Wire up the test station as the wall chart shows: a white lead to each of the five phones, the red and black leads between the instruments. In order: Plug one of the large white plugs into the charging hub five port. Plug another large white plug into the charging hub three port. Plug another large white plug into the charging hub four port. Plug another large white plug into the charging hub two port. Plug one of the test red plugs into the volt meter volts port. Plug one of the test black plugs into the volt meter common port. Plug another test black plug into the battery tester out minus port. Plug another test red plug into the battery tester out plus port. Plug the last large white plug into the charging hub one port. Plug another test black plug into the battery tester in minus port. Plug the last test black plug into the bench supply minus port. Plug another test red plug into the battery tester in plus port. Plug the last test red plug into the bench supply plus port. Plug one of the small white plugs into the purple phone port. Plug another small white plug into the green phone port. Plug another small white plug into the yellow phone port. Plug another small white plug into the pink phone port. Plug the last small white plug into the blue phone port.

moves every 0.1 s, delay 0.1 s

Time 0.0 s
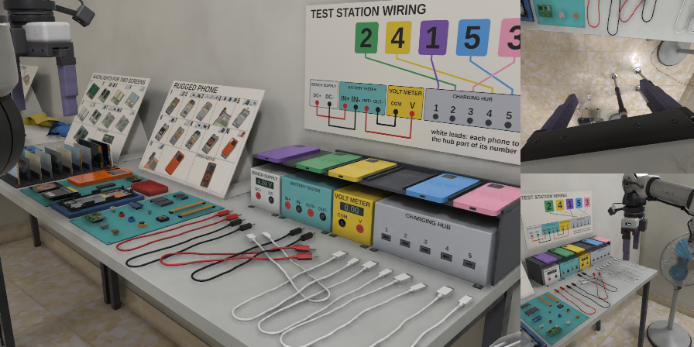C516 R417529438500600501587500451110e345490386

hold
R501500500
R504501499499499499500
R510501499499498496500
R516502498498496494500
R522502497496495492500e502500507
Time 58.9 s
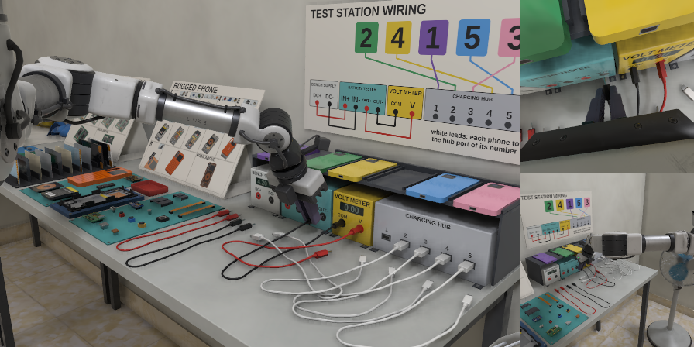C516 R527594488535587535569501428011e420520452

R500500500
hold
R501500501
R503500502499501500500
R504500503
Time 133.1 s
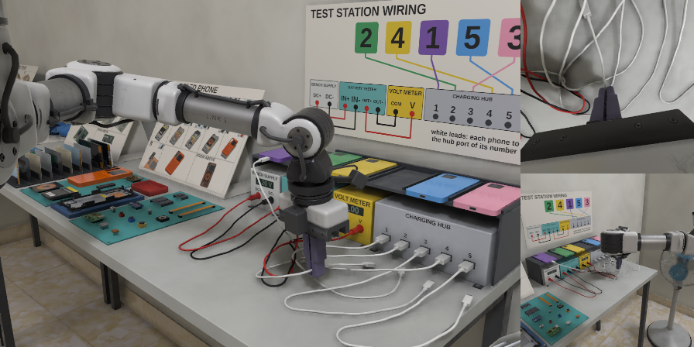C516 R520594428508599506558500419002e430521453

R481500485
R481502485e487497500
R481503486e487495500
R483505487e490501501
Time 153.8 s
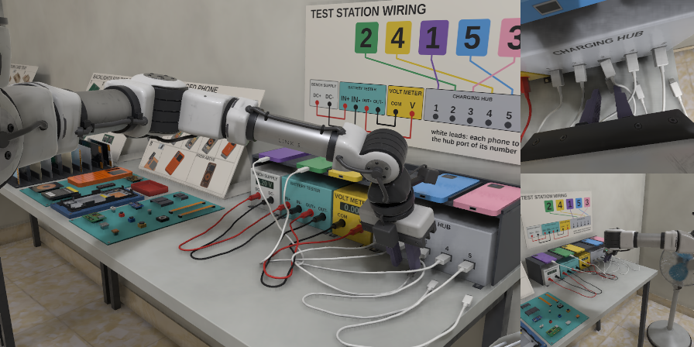C516 R562598444530591529570500428024e458526447

R494487499e495491502
R493485494500502500500e492487503
R492486489500505500500
R491492483500510500500
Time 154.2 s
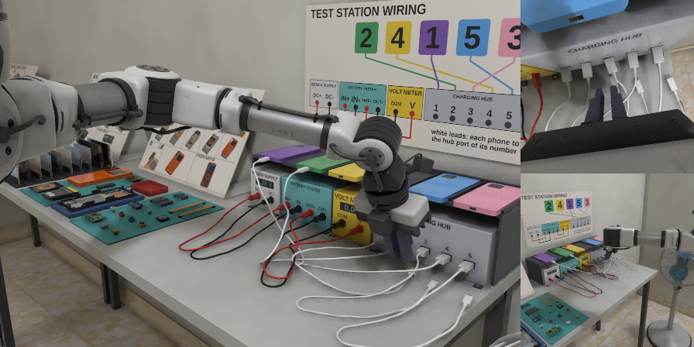C516 R559592442531591529568500427013e454522448

R491497478500513500500
R490503478500512500500
R491507480500510500500e493500502
R493508486
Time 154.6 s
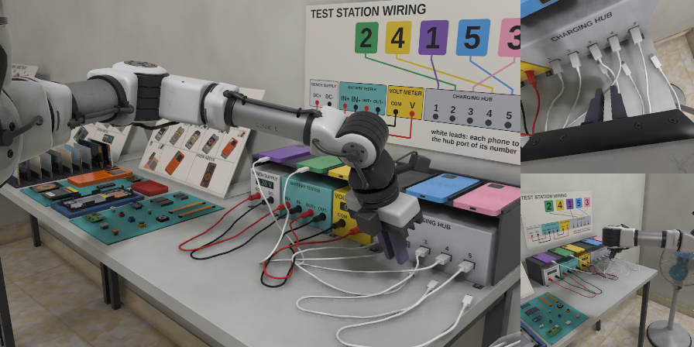C516 R555591434536590523555500416013e450522450

R496507492500502500500
R498505496
hold
R500500500
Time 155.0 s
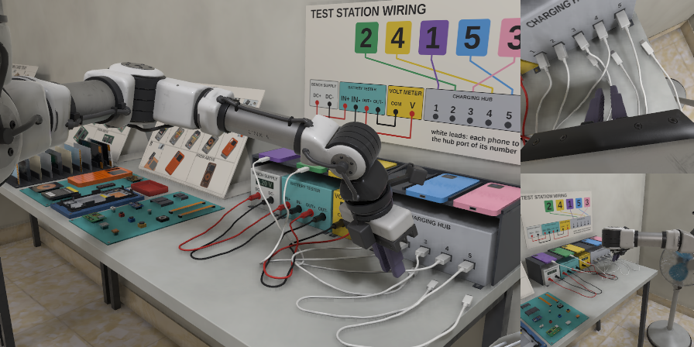C516 R554594430537590522552500414013e449523450

hold
R500500500499500501487
R500501501498500504500
R499501502496500507500
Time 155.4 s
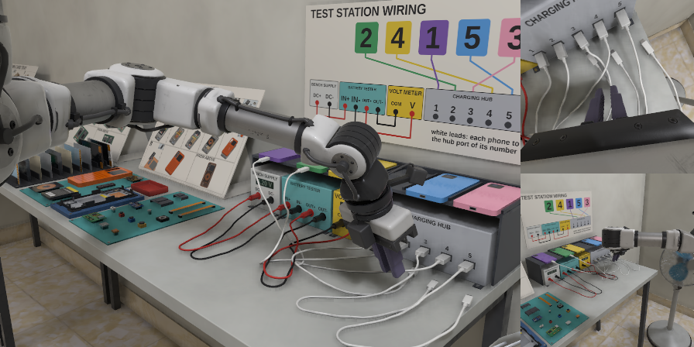C516 R554594431534592521552500414013e450523450

R499502503494500510500
R499503504493500511500
R499505503494500509500
R500507503496500506500
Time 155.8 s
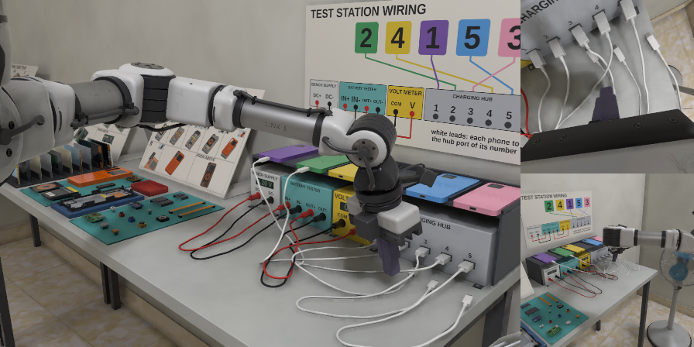C516 R553596432520597512552500414000e455523448

R501509502498500503500
R501510501e503501499
R502509501
R502506501
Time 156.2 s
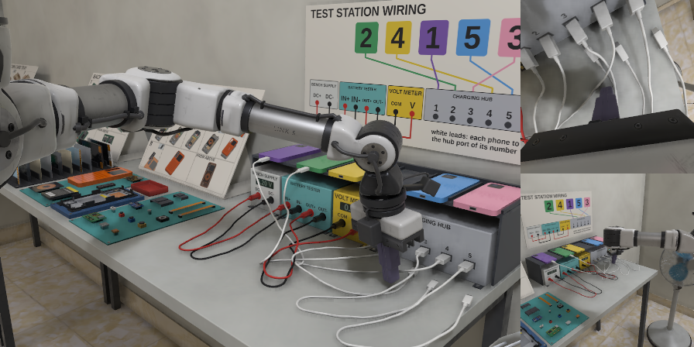C516 R554600433517598511552500414000e457524447

R501503501
hold
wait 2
R500501500500500500513
hold
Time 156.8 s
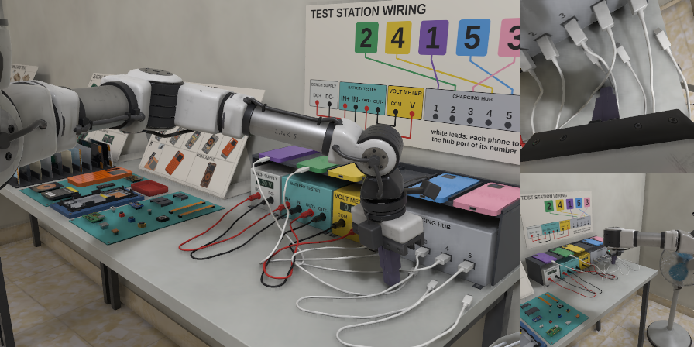C516 R554600433518598511552500414000e457525447

R500500500
hold
hold
hold
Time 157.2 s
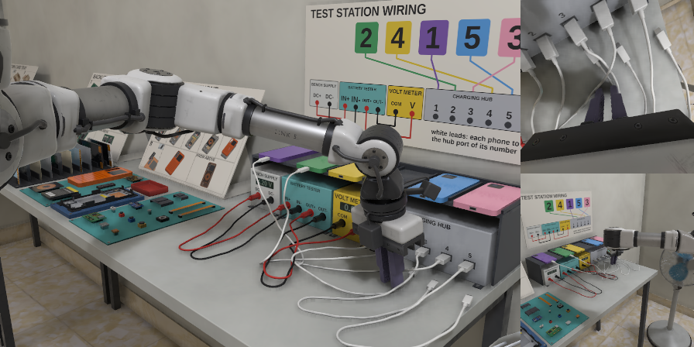C516 R554600433518598511552500414013e457525447

R501500499
R504500498
R506500496
R506501496
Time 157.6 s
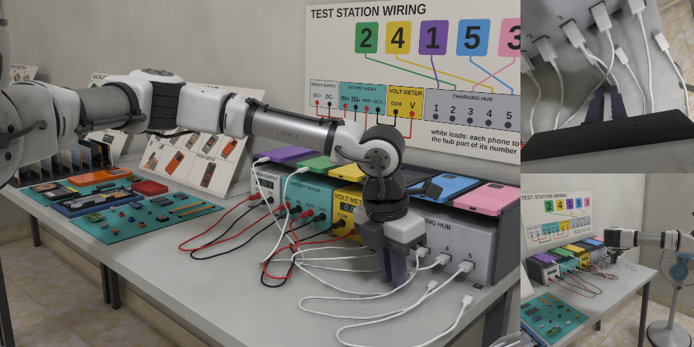C516 R555600432517598511552500414013e459525447

R505502497
R503503498
R501503499
hold
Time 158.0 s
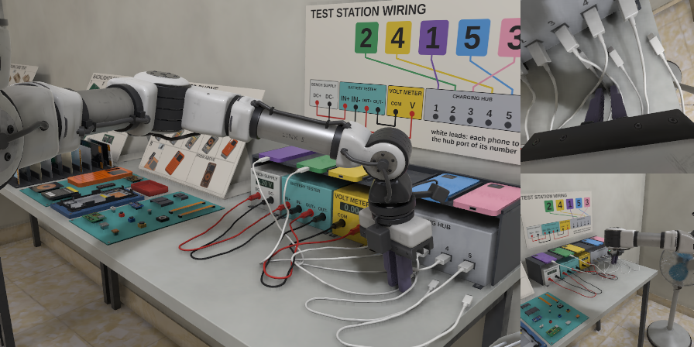C516 R557602431517598511552500414013e460526446

hold
hold
R500500500500500500487
hold
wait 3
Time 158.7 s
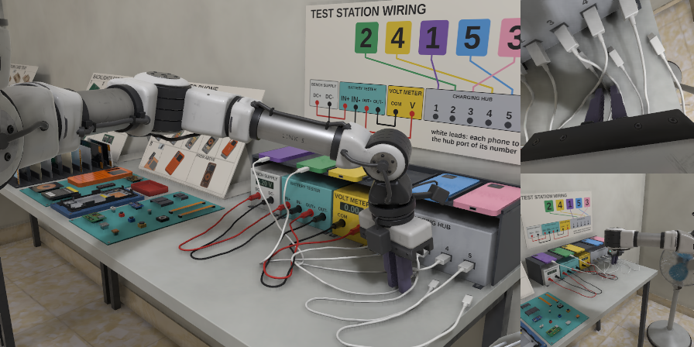C516 R557602431518598511552500414008e460526446

hold
hold
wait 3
R499500500
R497499499500501500500
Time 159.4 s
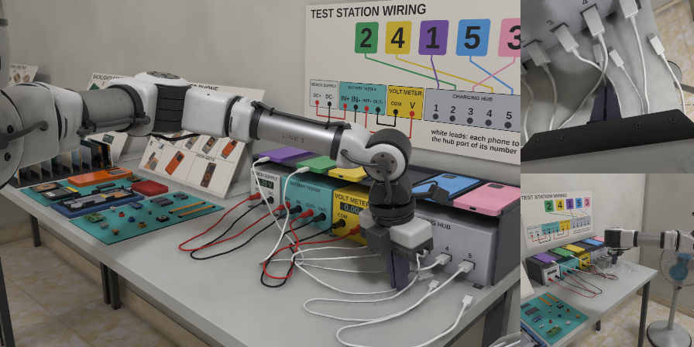C516 R557602431518598511552500414002e460526446

R494497498500503500500
R490495497500505500500
R485495496500507500500
R481495495500510500500
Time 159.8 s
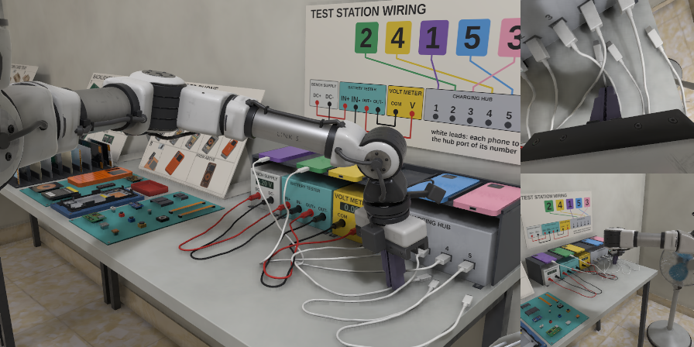C516 R553600430518598510547500412002e455525448

R479496495500511500500e480493506
R477498495500511500500
R476499495500510501500
R476500496500509501500
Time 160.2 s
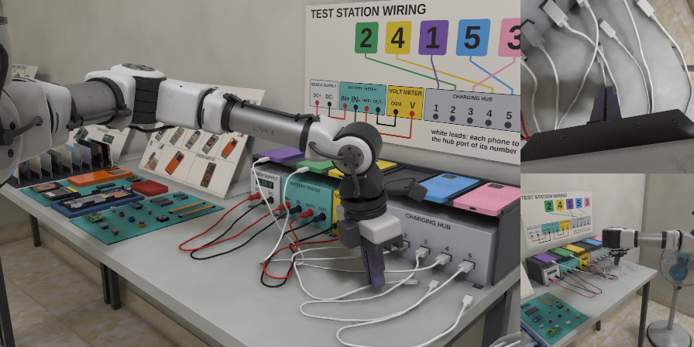C516 R544599428520598507532500405002e446523451

R476500496500508500500
R476501497499507500500
R478501498499506501500
R482501498500505501500e484496502
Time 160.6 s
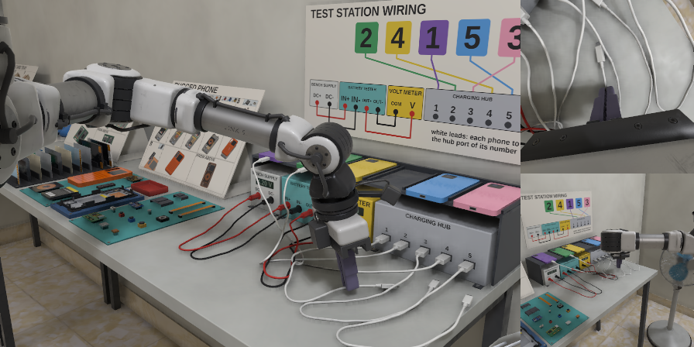C516 R533599427520598504521500402002e436523452

R487500498500504500500e489496501
R492500499e492498501
R496500500
hold
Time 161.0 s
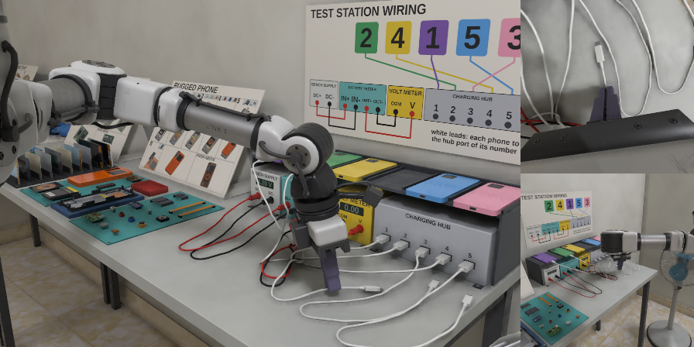C516 R528599426520598503516500401002e432522453

hold
hold
hold
R499500501500499500500
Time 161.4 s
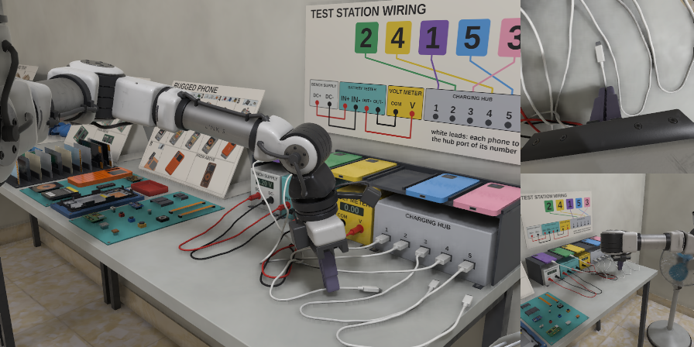C516 R528599426520598503516500401002e432522453

R496501502500497500500
R493502503501494500500
R492503504501492500500
R492504504500492500500
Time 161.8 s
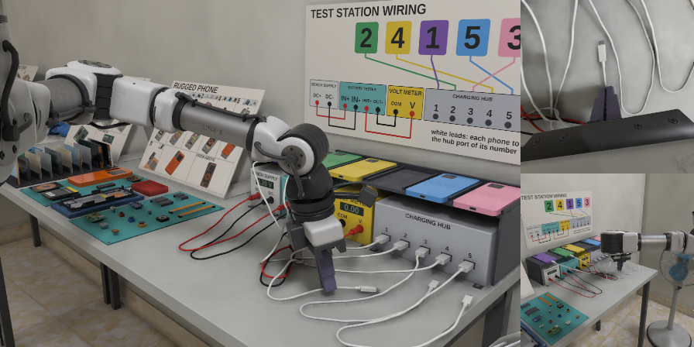C516 R526599427520598505523500403002e430522453

R493505503500493500500
R495504501
R498503501500498500500
hold
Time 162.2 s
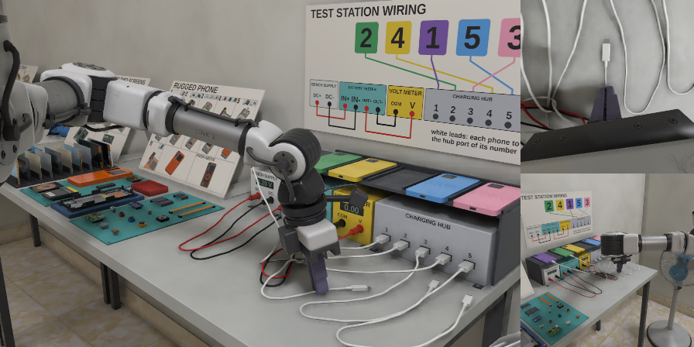C516 R524601428520598507530501405002e428523453

R500501500500500500500
hold
hold
R500500500500500500516
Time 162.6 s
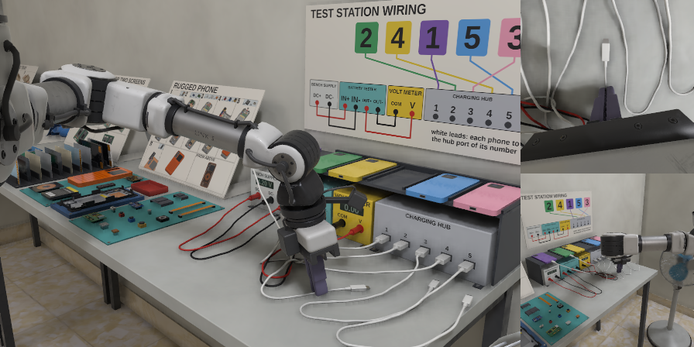C516 R524601428520598507531500405002e428523453

hold
hold
hold
hold
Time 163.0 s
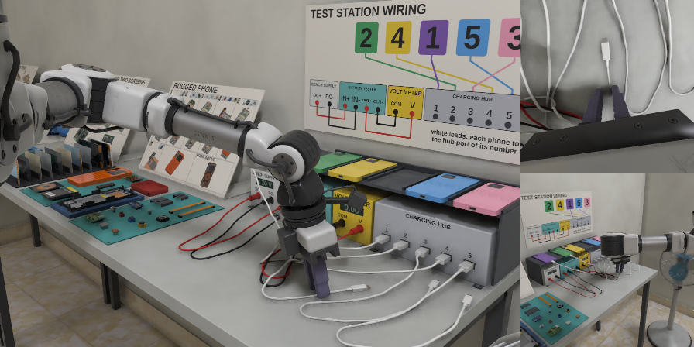C516 R524601428520598507531500405018e428523453

hold
R500499500
R500496500
R502493501
R506489502500501500500
R511487503500502500500e508490499
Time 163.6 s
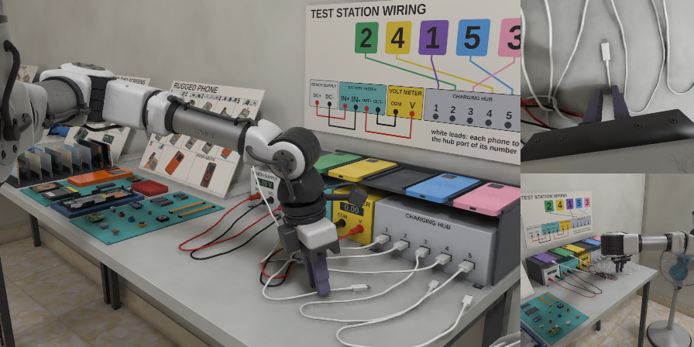C516 R524599428520598507531500405018e429522453

R518488504500503500500
R524490505500504500500
R526491505500504500500
R525493505500503499500
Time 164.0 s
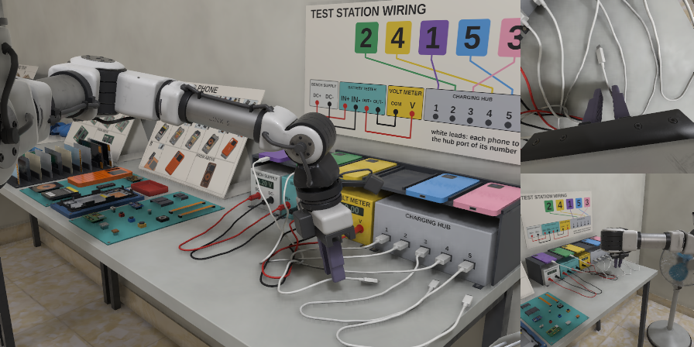C516 R533594430520598506526500403018e437520452

R519495504500502499500
R512497502500502500500
R505498501
R502499500
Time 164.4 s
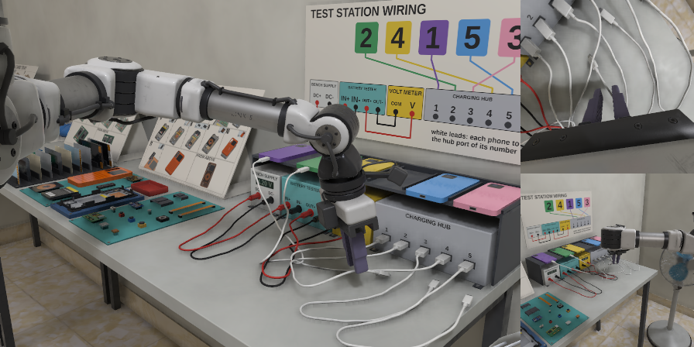C516 R540592431520598505523500403018e441520451

hold
R500500500
R500500500500499500504
R500501501500496499500
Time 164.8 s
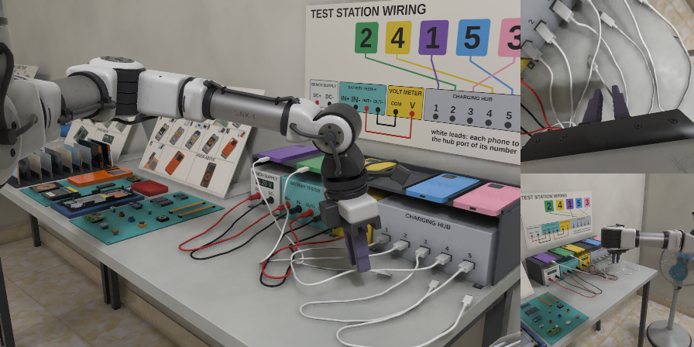C516 R540592431521598505523500403018e442520451

R502502501500493499500e501499500
R503503501500488499500
R504503502500485499500
R505506503501483499500
